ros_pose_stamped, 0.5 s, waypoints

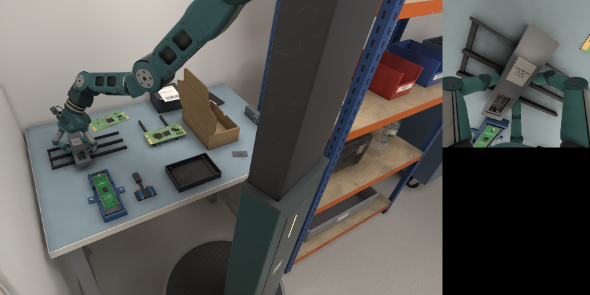R 540 210 847, 0 0 -100, -30 -95 0, 61, tips 0 -40 143, 33 19 144, -33 19 144. Base. Camera -324 528 1555, 48 -61 -64, -75 -66 7
pose: {position: {x: 0.5396, y: 0.2099, z: 0.8473}, orientation: {x: 0.988, y: -0.152, z: 0.000, w: 0.002}}
gripper: {position: 0.0607}
thumb: {thumb_x: 0.0000, thumb_y: -0.0397, thumb_z: 0.1434}
index: {index_x: 0.0331, index_y: 0.0191, index_z: 0.1441}
middle: {middle_x: -0.0330, middle_y: 0.0191, middle_z: 0.1440}
base: {forward: 0.0000, left: 0.0000, turn_left: 0.000}

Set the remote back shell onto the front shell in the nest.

pose: {position: {x: 0.5397, y: 0.2099, z: 0.8474}, orientation: {x: 0.988, y: -0.151, z: 0.000, w: 0.002}}
gripper: {position: 0.0420}
thumb: {thumb_x: 0.0000, thumb_y: -0.0320, thumb_z: 0.1443}
index: {index_x: 0.0250, index_y: 0.0141, index_z: 0.1440}
middle: {middle_x: -0.0250, middle_y: 0.0141, middle_z: 0.1439}
base: {forward: -0.0002, left: 0.0000, turn_left: 0.000}
